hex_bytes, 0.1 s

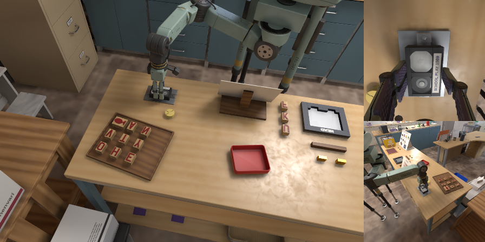R -77 838 793, 0 100 0, 19 0 98, 58. Base. Camera 873, 2 80 60, 100 -2 0

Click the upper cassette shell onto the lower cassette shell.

800800800800800800696800800800
